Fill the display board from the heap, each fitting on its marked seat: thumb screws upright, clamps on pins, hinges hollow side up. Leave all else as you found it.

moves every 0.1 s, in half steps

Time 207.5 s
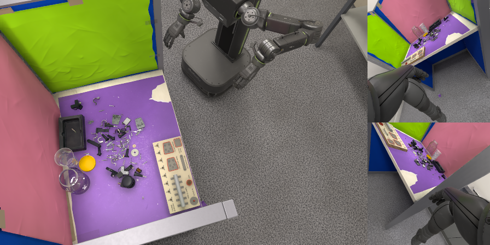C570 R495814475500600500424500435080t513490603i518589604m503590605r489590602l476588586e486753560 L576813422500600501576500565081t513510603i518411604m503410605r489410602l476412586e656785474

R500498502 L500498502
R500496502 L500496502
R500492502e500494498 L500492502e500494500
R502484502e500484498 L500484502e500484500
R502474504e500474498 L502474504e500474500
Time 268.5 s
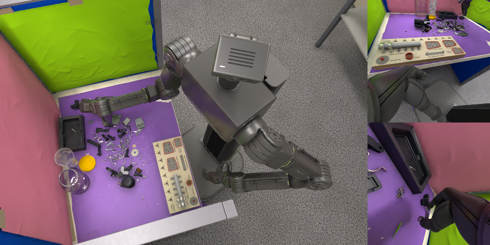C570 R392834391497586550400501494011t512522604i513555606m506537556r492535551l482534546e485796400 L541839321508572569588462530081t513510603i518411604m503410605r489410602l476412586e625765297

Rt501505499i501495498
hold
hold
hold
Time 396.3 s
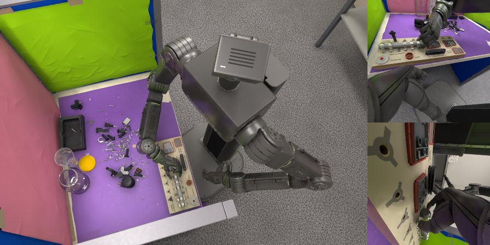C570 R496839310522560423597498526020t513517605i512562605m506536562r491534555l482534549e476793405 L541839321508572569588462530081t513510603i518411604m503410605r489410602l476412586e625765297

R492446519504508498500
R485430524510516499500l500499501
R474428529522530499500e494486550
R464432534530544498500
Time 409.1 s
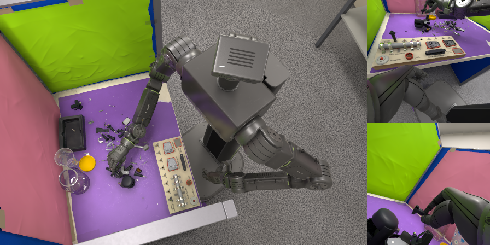C570 R430827312471569434455429446001t513529605i513548606m506537555r491535550l481534545e479790419 L541839321508572569588462530081t513510603i518411604m503410605r489410602l476412586e625765297

R547504530559446481500
R561518568568454470500t501506498i501494498
R567530599571464464500t501507498i501493498
R571534617567472462500e512484554
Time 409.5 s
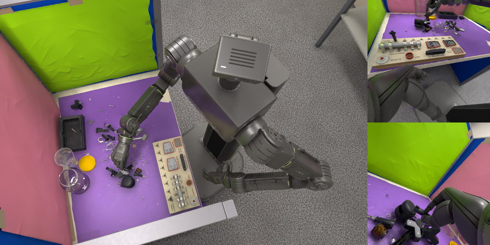C570 R439829319497589454467456416001t513529605i513548606m506537555r491536549l482534545e490793418 L541839321508572569588462530081t513510603i518411604m503410605r489410602l476412586e625765297

R571534629559480463500t501508498e503472573
R573532631546484465500l501500499e504464585
R571532633536488468500e510458590
R567530629528492471500e516452590
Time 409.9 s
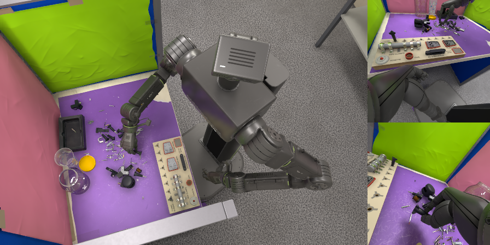C570 R451835340517597481470486406001t513529605i513548606m506537555r491536549l482534544e492789430 L541839321508572569588462530081t513510603i518411604m503410605r489410602l476412586e625765297

R561532618521494476500
R551536601514496480500
R537542575510496485500
R521546545t501506498
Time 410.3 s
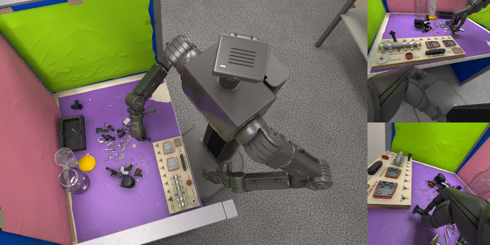C570 R459840356528595490472499404001t513529605i513548606m506537555r491536549l482534544e495782440 L541839321508572569588462530081t513510603i518411604m503410605r489410602l476412586e625765297

R510540521t501505499i501494498l500500501
R505528509m500500501r500499501
R502514502
Rl500500501
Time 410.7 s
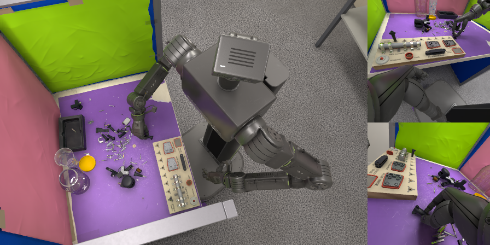C570 R461845359530595492472500404002t513528605i513548606m506537556r491535550l482534545e495782441 L541839321508572569588462530081t513510603i518411604m503410605r489410602l476412586e625765297

hold
hold
Rt500503499i500497499
Rt500501500i500499500
Rt500499500i500501500
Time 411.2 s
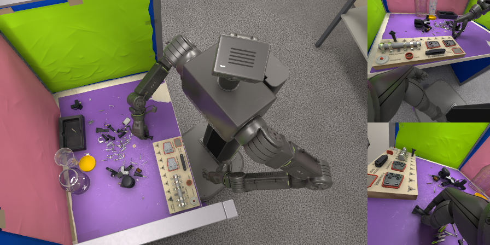C570 R461845359530595492472500404003t513528605i513549606m506537556r491535550l482534546e495782441 L541839321508572569588462530081t513510603i518411604m503410605r489410602l476412586e625765297

Rt500498500i500502500
Rt500498500i500502500
Rt500497500i499503500
Rt500495500i499506500m500500502r500500502l500500501
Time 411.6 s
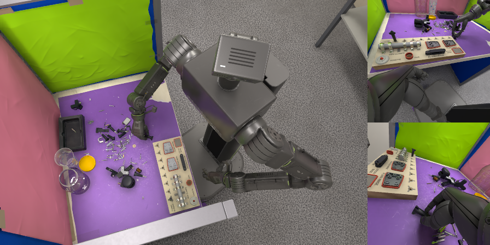C570 R461845359530595492472500404006t513525605i513551606m506537556r491535550l482534546e495782441 L541839321508572569588462530081t513510603i518411604m503410605r489410602l476412586e625765297

Rt500497499r500499502l501499502
Rr500498503l501499503
Rm500500502r500499503
Rr500500503
Rm500500502l500500502
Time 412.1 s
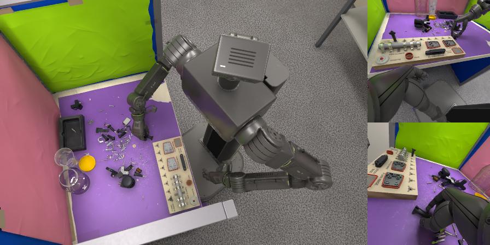C570 R461845359530595492472500404011t513523604i512556606m506537559r492533554l482533549e495782441 L541839321508572569588462530081t513510603i518411604m503410605r489410602l476412586e625765297

Ri500500499m500500502
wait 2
Rm500500501
R498490502
R492472503
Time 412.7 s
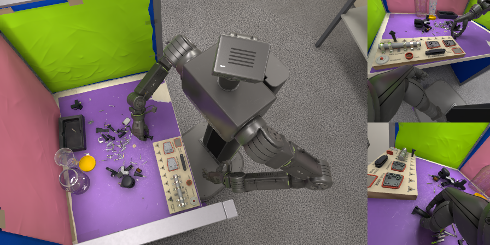C570 R461845359530595492472500404011t513523604i512556605m506537562r492534555l482533550e495782441 L541839321508572569588462530081t513510603i518411604m503410605r489410602l476412586e625765297

R491454493497496506500m500499501
R495444471490486515500
R507444442480474530500
R518456412469462545500
